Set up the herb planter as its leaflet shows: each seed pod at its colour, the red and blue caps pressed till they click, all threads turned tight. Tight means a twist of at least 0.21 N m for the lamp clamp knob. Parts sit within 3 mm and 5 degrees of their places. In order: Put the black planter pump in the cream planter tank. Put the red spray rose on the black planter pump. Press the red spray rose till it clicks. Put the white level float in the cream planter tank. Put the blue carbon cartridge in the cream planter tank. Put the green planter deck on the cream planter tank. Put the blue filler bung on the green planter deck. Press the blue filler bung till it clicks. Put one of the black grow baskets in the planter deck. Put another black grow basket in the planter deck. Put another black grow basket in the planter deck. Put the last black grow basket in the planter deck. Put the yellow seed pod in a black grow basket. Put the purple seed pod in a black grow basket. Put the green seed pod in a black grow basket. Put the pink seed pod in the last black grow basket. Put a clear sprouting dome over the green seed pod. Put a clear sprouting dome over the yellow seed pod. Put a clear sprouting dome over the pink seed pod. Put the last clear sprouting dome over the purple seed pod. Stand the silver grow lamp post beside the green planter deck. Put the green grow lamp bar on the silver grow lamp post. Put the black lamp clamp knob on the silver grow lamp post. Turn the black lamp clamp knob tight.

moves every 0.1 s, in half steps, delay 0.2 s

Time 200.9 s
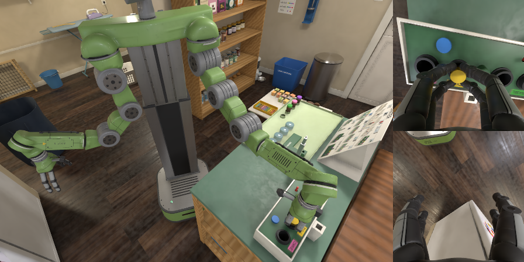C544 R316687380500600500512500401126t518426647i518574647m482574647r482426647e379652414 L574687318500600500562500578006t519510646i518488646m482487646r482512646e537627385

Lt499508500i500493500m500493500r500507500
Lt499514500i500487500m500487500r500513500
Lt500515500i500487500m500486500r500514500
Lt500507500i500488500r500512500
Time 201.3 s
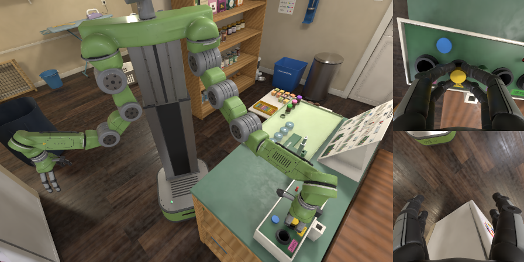C544 R316687380500600500512500401126t518426647i518574647m482574647r482426647e379652414 L574687318500600500562500578020t518518646i518482646m482481646r482518646e537628385

Lt500500501i500498501m500499501r500502501
Li500503501m500503501r500497501
Lt500498500
L501494504r500497500
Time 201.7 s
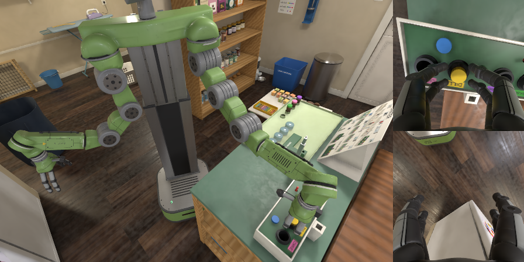C544 R316687380500600500512500401126t518426647i518574647m482574647r482426647e379652414 L574687318500600500562500578035t518524647i518474647m482474647r482527647e537628385

L501476504
L500458510m500501500
L503450538
L508454568
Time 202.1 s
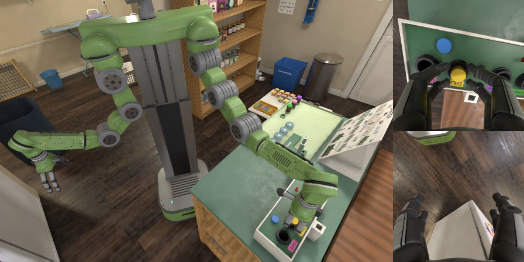C544 R316687380500600500512500401126t518426647i518574647m482574647r482426647e379652414 L574683318500600500562500578031t518523646i518476647m482476647r482524647e537628386

L509472592500502500500
L510492602502504501500
L513504608
L513506608502502501500
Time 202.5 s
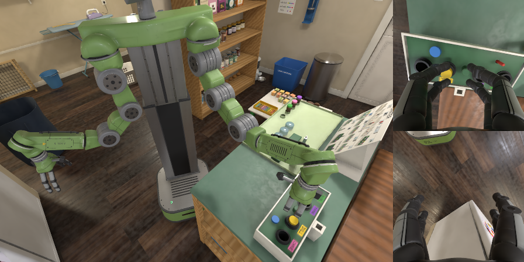C544 R316687380500600500512500401126t518426647i518574647m482574647r482426647e379652414 L576676333501600499563501578031t518524646i518476647m482476647r482524647e535638398

L513506608
L513506608504502501500
L515506607504504501500
L519508608
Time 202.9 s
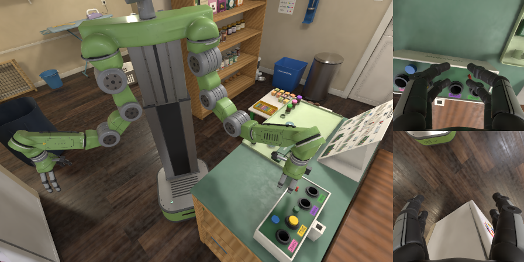C544 R316687380500600500512500401126t518426647i518574647m482574647r482426647e379652414 L579677359500600499564501577031t518524646i518476647m482476647r482524647e532643413

L525508607502502500500
L527506605502502500500
L531506606502504501500
L535508605
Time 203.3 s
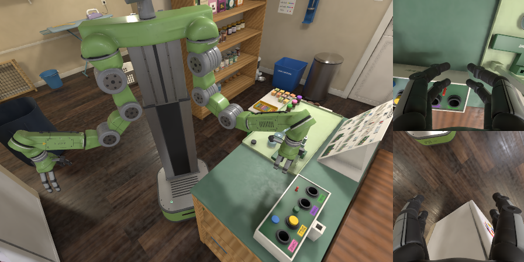C544 R316687380500600500512500401126t518426647i518574647m482574647r482426647e379652414 L583678381501600499566500575031t518524646i518476647m482476647r482524647e528644427

L538508602502502500500
L540506601502502500500
L544506601502502500500
L545506596502502500500
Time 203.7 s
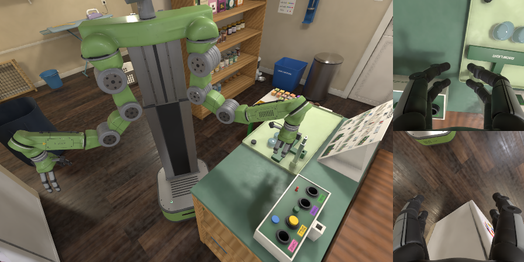C544 R316687380500600500512500401126t518426647i518574647m482574647r482426647e379652414 L591679403500600499568500574031t518524646i518476647m482476647r482524647e527644436

L549506595502502500500
L553506594502504500500
L557506593
L557504591502502500500
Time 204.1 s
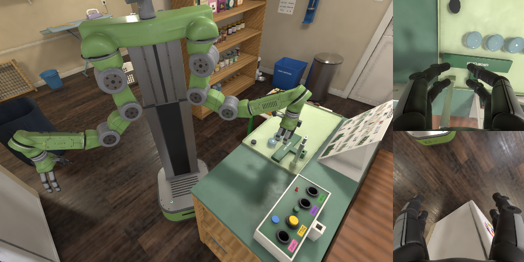C544 R316687380500600500512500401126t518426647i518574647m482574647r482426647e379652414 L600681421500600499569501573031t518524646i518476647m482476647r482524647e532644441

L556504590
L556504590501502498500
L555504584501504498500
L548504575
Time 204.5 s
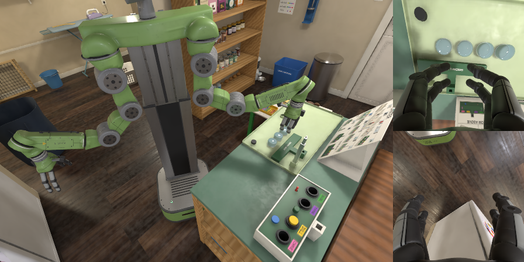C544 R316687380500600500512500401126t518426647i518574647m482574647r482426647e379652414 L614682443499600500570501571031t518524646i518476647m482476647r482524647e541642447

L537502559
L524502542
L511500520
L503498505
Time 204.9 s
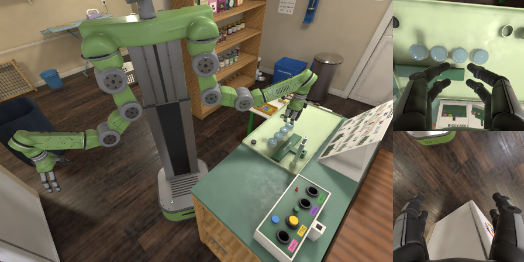C544 R316687380500600500512500401126t518426647i518574647m482574647r482426647e379652414 L623683456500600500571500570031t518524646i518476647m482476647r482524647e549639452

L500498500
hold
hold
hold
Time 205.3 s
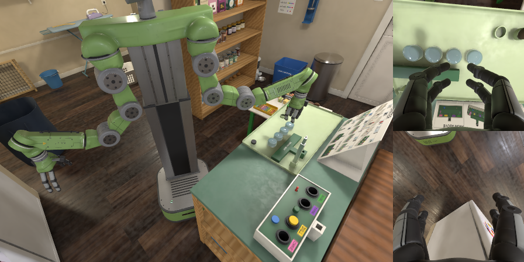C544 R316687380500600500512500401126t518426647i518574647m482574647r482426647e379652414 L623683457500600500571500570031t518524646i518476647m482476647r482524647e549639452

hold
L498500499
Le492452500
hold
hold
